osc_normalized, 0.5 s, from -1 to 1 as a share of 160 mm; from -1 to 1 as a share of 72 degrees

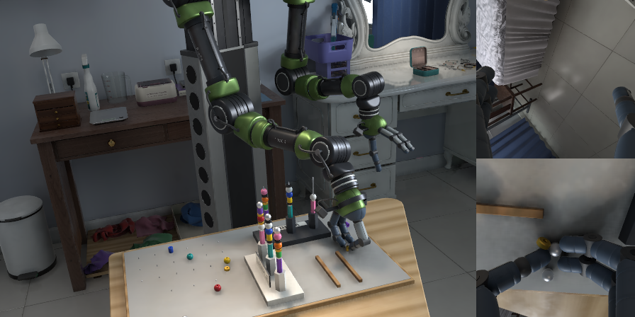R 633 -179 13, 1 0 -100, -98 20 -1, 7, tips 0 -13 130, 12 13 131, -12 9 131. L 438 224 68, 66 0 -76, -75 6 -65, 126, tips 0 75 145, 12 -74 147, -12 -74 147. Base. Camera 1346 -957 670, -77 52 -37, 59 81 -9

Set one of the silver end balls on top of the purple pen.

[0.000, -0.002, 0.009, 0.000, 0.000, 0.000, 1.00, 0.000, 0.036, -0.017, 0.000, -0.020, -0.013, 0.000, -0.006, -0.013, 0.000, 0.000, 0.000, 0.000, 0.000, 0.000, -1.00, 0.000, 0.000, 0.000, 0.000, 0.000, 0.000, 0.000, 0.000, 0.000, 0.000, 0.000, 0.000]
